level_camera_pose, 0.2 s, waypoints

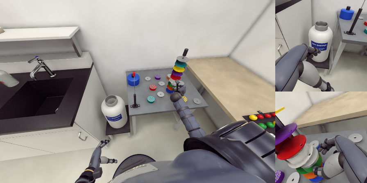R 337 577 556, -10 53 84, 99 0 12, 42, tips 15 18 124, 24 75 125, 6 75 125, -10 41 66, -21 39 59. L -151 625 91, 55 77 33, 52 0 -85, 96, tips 15 12 123, 21 -106 124, 4 -106 125, -13 -107 122, -28 -104 102. Base. Head -21 49. Camera 1135, 0 75 66, 100 0 0
R584644389490553584599500512042t500500500i500500500m500500500r500500500l500500500 L462656273555577533552500415096t500500500i500500500m500500500r500500500l500500500 B500500500 E500500

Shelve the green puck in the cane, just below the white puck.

R584644392490554583599500512044t500498500i500501500
